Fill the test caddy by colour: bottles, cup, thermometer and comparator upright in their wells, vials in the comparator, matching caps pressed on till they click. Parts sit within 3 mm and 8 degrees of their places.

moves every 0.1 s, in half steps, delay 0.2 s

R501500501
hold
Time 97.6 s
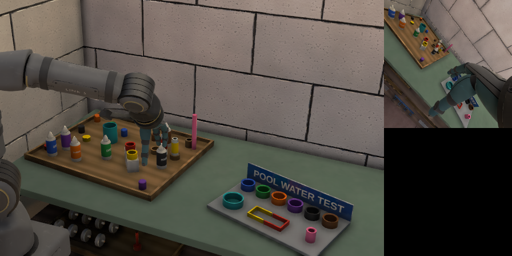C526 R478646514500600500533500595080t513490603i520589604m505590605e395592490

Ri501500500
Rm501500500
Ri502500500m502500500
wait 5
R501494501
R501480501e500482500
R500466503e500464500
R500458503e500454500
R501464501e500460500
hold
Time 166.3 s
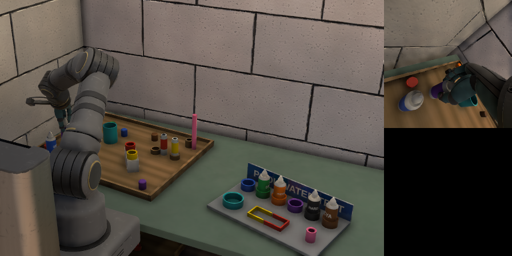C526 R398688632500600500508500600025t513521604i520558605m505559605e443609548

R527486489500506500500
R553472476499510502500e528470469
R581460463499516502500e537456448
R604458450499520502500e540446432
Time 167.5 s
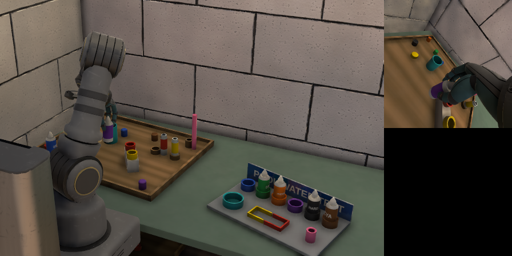C526 R440677611498600500537501593024t513521604i520557605m505559605e450591520

R627490441498526499500
R627490441500528500500
R627490441500528500500
R627490441499526502500
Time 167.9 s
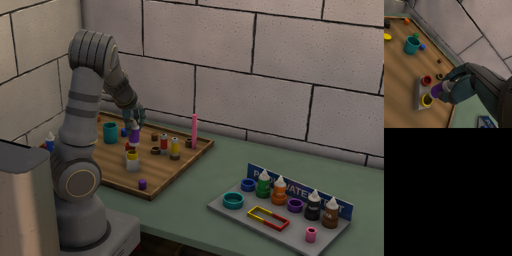C526 R462675601498600499551502586024t513521604i520557605m505559605e447587511

R629492439497526500500e503496477
R629490439499526502500e511498480
R629490439500526500500e518500484
R626490440500526500500e524504486
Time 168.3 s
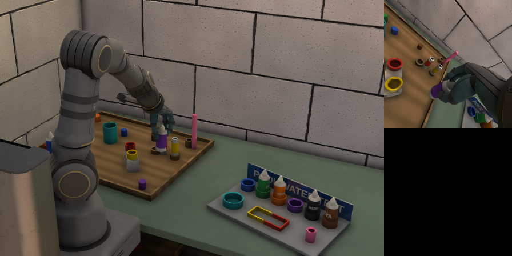C526 R483674591497600499563503577024t513521604i520557605m505559605e446586507

R626490440500526500500
R626492440499526502500t500509498m501494498
R627490441499526502500
R629492439499526502500
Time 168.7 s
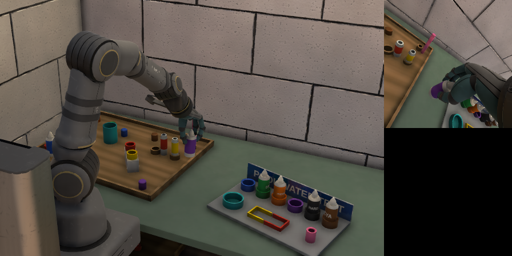C526 R504672581496600500574503567024t513521604i520557605m505559605e451587504

R629492439498526499500
R627492438498526499500
R626490440500526500500
R626490440500526500500
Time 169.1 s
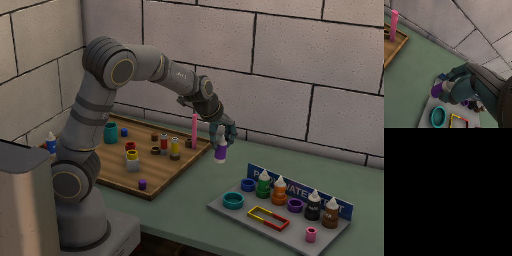C526 R526671571496600500584504555024t513521604i521557605m506559605e460590502

R627492441500528500500e565534486
R626494440500526500500
R625498441500526500500
R612504447500524500500
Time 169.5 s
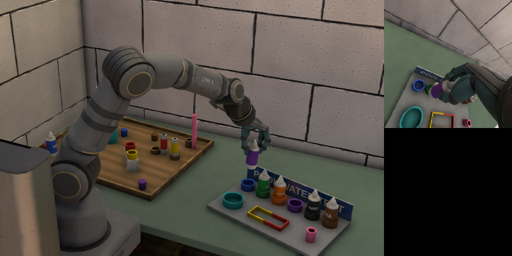C526 R547670561495600500591505541024t513521604i521557605m506559605e471595500

R591516458500520500500
R573538467500516500500
R559568471500512500500
R549582478498510499500
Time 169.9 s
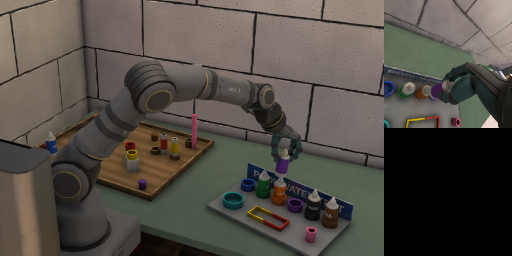C526 R564672553494600501595505530024t513521604i521557605m506559605e480602500

R537576483498508499500
R525554492
R512530494
Rt501506499i499498500m499496499
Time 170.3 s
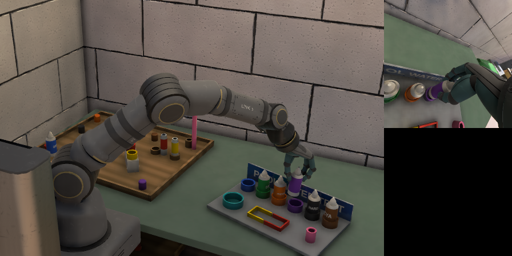C526 R571684550494600501597505525024t513521604i521557605m506559605e486609502

hold
hold
Ri499497499
R500498500501500498500
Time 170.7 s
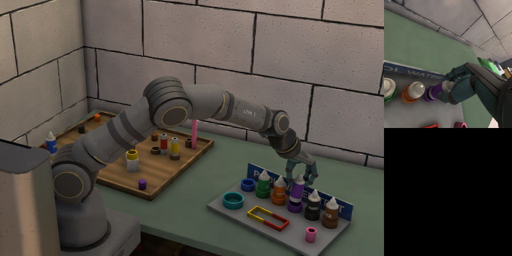C526 R572686549494600501597505525025t513521604i520558605m505559605e487610502

R499500502501500496500
R499504502501500493500
R496508502498500490500
R496510502498500490500
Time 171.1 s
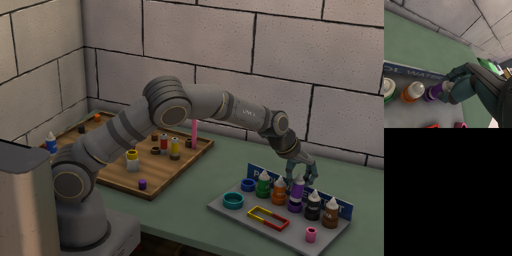C526 R572686549497600501597503525025t513521604i520557605m505559605e486609502

R496510502
R499510502
R499512502500500497500
R499514502
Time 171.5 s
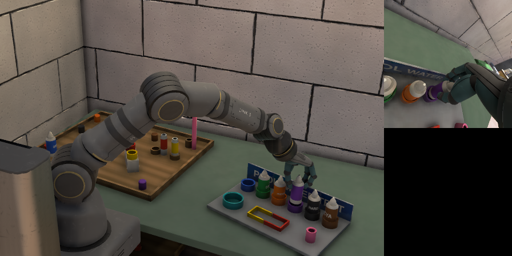C526 R571688549501600500597499525025t513521604i520557605m505559605e485608504

R500516500
R500520500t500508498
R500524500t500509498i499496499m500495498
R500524500t500510498
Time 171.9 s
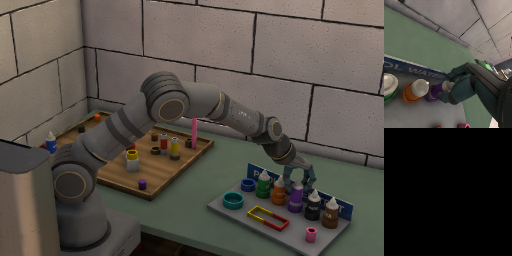C526 R571691549502600500597498525025t513521604i520557605m505559605e485609505

R499516502
hold
R500502500
hold
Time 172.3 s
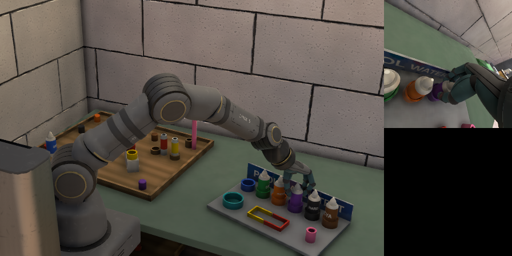C526 R571694549502600500597498525024t513521604i519557605m505559605e486610506

hold
hold
R500500500500498500500t500507499m500496499
R500500500500496500500t500502500i500499500m500499500
Rt500499500i500501500m500501500
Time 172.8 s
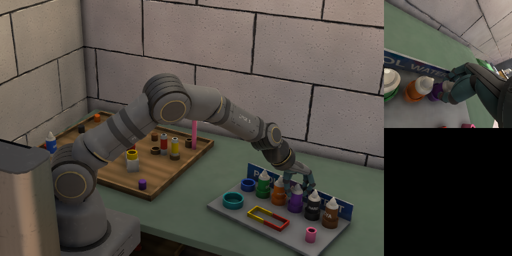C526 R571694549502600500597498525024t513521604i519557605m505559605e486610506

R500496500500496500500t500499500i500502500
R499478502t500498500i500502500m500502500
R497456503t500501500i500499500m500499500e492488481
R488436506t500498500i500502500m500503500
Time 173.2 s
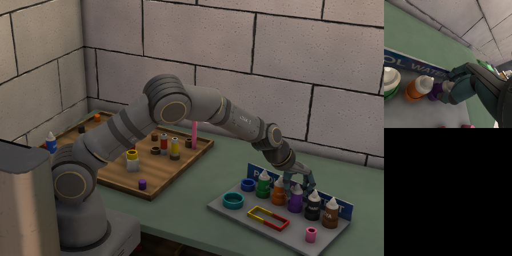C526 R571693549502600500596498527028t512519605i519559605m505561605e486610505

R474428510t500492500i500508500m500507500
R443438523500498500500m500507500
R411456537499496502500
R385476546499494502500
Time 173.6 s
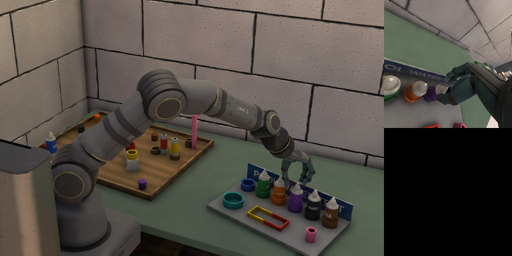C526 R567683551502600500596498527039t512514605i520565605m505566605e482604502

R373486549
R369492551500496500500
R368494553502494501500
R368494553500494503500
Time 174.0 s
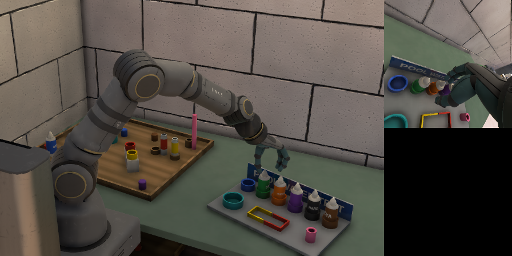C526 R547679559502600500595498530044t512511605i520567605m505568605e468594506

R368494553500494503500
R368496553499494502500
R368496553
R369496551499494502500
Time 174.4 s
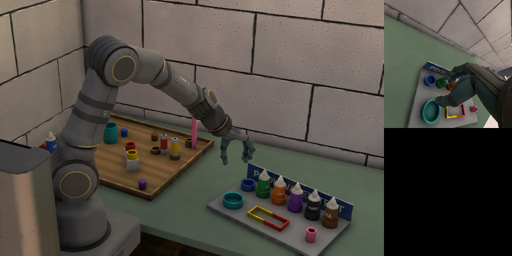C526 R525678568501600501594498533044t512511605i520567605m505568605e455589508

R369494551
R369494551499494502500
R368494553499494502500
R368496553499494502500
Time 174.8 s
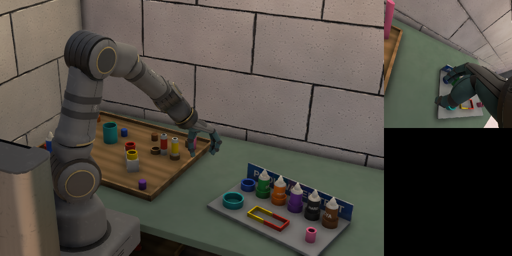C526 R502677576501600500593499536044t512511605i520567605m505568605e446587508

R369496551502494501500
R369496551502494501500
R370494552
R370494552499494502500e508506525
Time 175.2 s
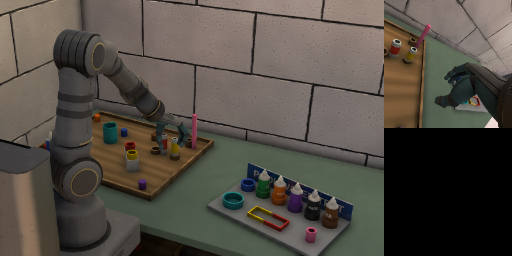C526 R480677585501600500592499539044t512511605i520567605m505568605e441586509

R370494552499494502500
R370494552499494502500
R368494553502494501500
R368494553502494501500
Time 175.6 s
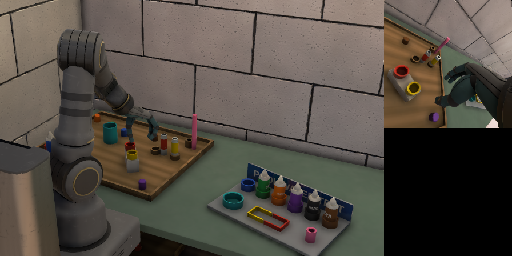C526 R458676594501600500591499542044t512511605i520567605m505568605e443588514

R369494551502494501500
R369494551499494502500
R369496551499494502500
R369496551e479548586
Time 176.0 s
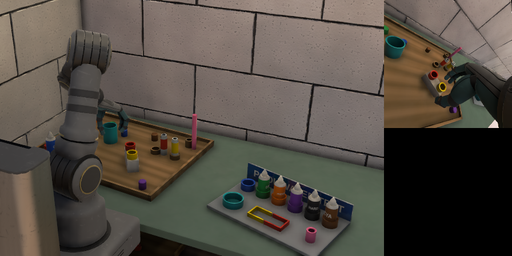C526 R435675602501600500589499545044t512511605i520567605m505568605e444592525

R369496551500494500500e468554585
R370498552502494501500
R372504551502494501500
R377524547502494501500
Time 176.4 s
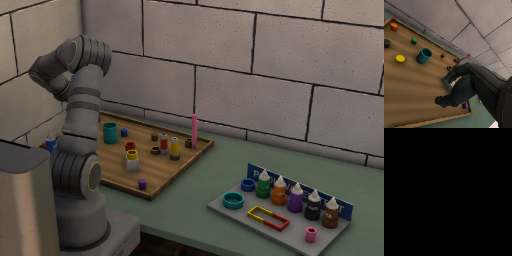C526 R413674611501600500588500548044t512511605i520567605m505568605e439600540

R388540543
R410546535500496500500
R436540525
R463526514502498501500
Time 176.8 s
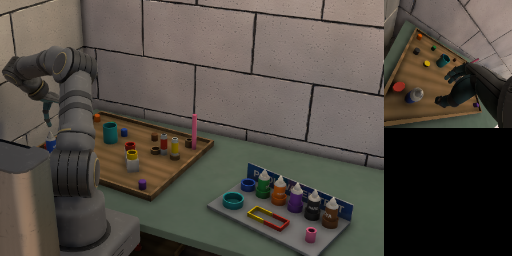C526 R393679619500600499586500550044t512511605i520567605m505568605e426613550

hold
hold
hold
hold
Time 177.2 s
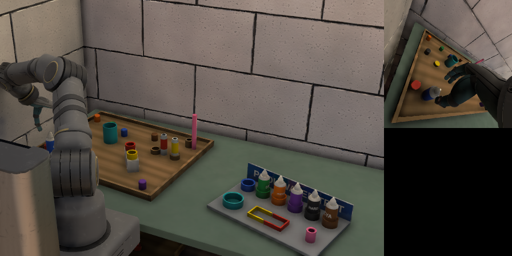C526 R388683621500600500586500551044t512511605i520567605m505568605e422617552

hold
R503498500
hold
R506498499
hold
R503498500
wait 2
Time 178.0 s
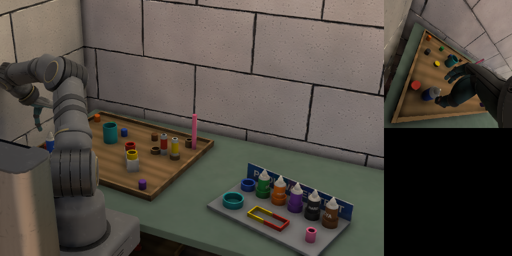C526 R389682621500600500586500551044t512511605i520567605m505568605e423616552

hold
R503514500
R503530500
R503548500e502522514
R503556500t500503500i500498500m500497500
